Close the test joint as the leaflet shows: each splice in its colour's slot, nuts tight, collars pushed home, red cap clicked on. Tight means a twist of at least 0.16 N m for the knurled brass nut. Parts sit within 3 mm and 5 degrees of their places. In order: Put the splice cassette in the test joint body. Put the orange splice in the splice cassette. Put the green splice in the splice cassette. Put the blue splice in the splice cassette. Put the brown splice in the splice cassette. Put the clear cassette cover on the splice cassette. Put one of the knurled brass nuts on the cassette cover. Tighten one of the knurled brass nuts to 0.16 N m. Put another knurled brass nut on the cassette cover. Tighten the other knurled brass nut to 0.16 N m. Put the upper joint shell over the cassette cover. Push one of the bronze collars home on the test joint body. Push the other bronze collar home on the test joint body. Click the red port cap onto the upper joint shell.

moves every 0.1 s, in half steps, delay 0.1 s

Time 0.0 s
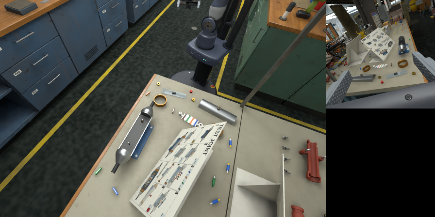C556 R543610506483507402402510518110e606552527

hold
B503498500
B509492500
B518483500
B527475500
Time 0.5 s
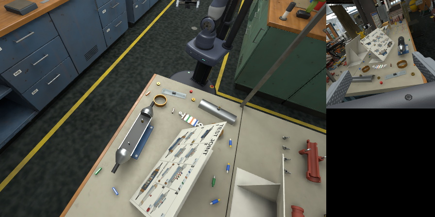C556 R538610505483507402402510518110e601552527

B535469499
B541464499
B545460499
B547458499
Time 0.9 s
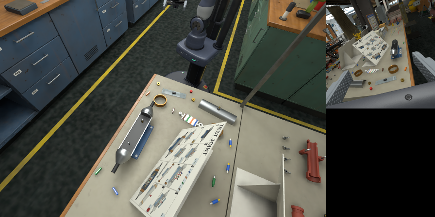C556 R515610502483507402402510518110e578552524

B548457499
B547458500
B543462500
B538467499
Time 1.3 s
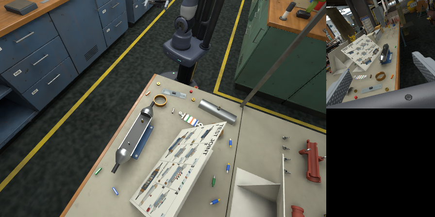C556 R488610499483507402402511518110e551552520

B531472499
B524479500
B514487500
B506495500
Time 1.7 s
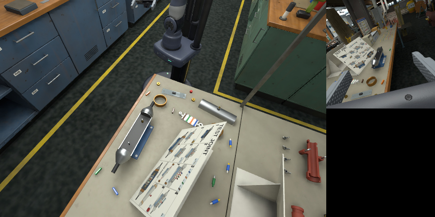C556 R473610497483507402402511518110e537552518

B503497503
B506494508
B511489512
B516485517
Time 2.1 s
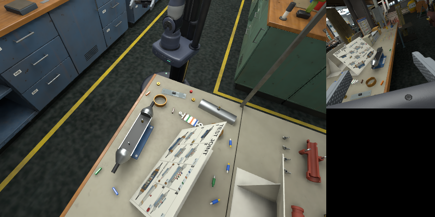C556 R471610496485507401402510516110e533552518

B520481522
B524477527
B528473531
B532470536
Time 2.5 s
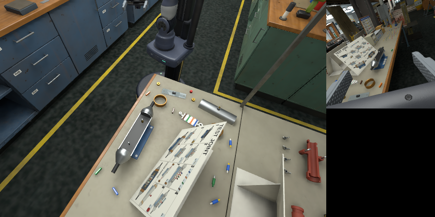C556 R461610489492507401401510508110e521552516

B536467540
B539464544
B543461547
B545459549
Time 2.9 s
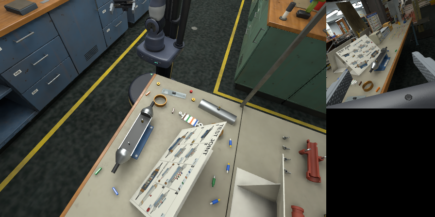C556 R445610477505507400401510495110e501552512

B548456552
B550455554
B551454556
B553452558
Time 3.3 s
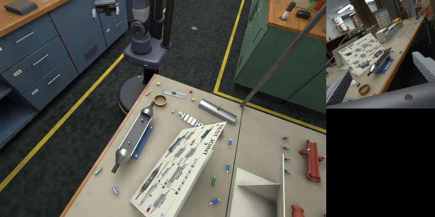C556 R427610459522507403403510479110e477552502

B554452558
B554451559
B554451560
B555451560
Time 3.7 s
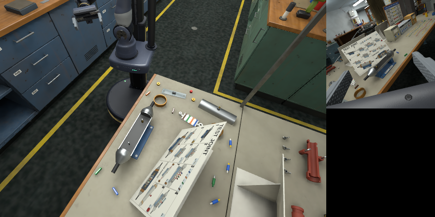C556 R411610436539507408408510462110e453552487

B554452558
R500500498 B553453557
B551454556
B549455554
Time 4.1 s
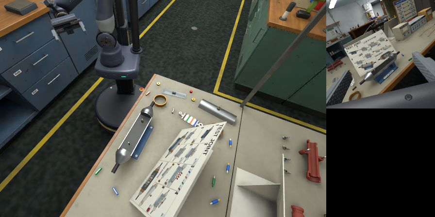C556 R400610410554507416416510447110e432552469

B547457551
B545459550
B542462546
B539464543
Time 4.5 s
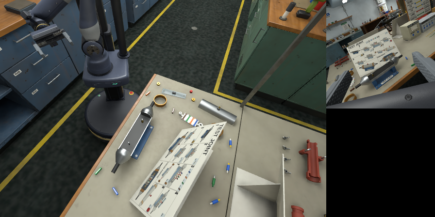C556 R394610388566507425425510435110e417552450

B535467539
B531471535
B527475530
B523478525
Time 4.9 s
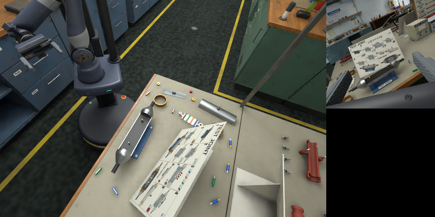C556 R392610371574507433433510427110e408552435

B519481521
B515486517
B510490512
B505494506
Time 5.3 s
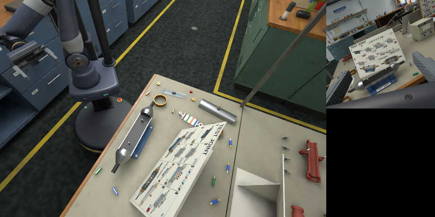C556 R392610363577507437437510423110e404552428

hold
hold
hold
hold
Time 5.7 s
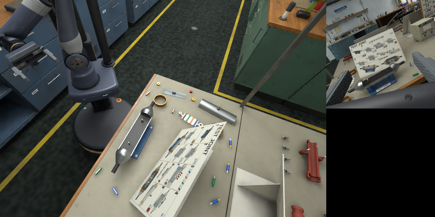C556 R392610362577507437437510423110e404552427

R511498493500490500500
R526498487501478498500
R532500482501470498500
R537500479501468498500
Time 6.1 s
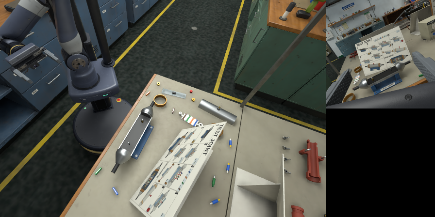C556 R397610360585507449448511415110e399551426

R546504468499476502500
R555510459496486505500
R562518454496492505500
R565526450500496503500
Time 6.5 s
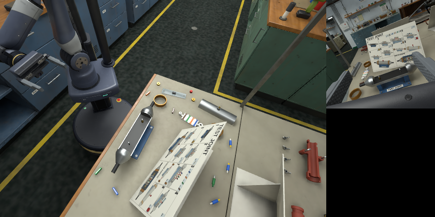C556 R408612352592508461460509409110e394551424

R568532449503498502500
R571538452505500504500
R573546456509502505500
R575550460511504506460
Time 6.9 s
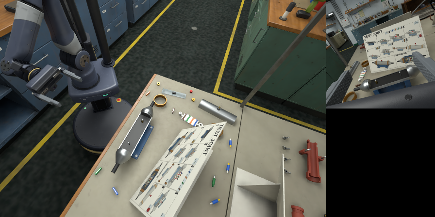C556 R424620342592512463461512409110e390551417

R577554464511504509460
R579556468513504510460
R581558475513504513468
R582558481512502514500
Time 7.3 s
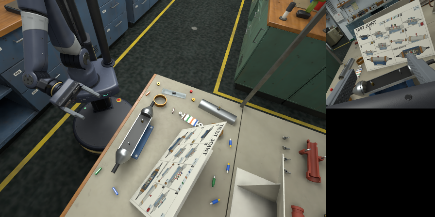C556 R442633335590522462458517411082e391552408

R582558486510502516500
R584558490508502519500
R588556496507502521500
R590556500507500521500
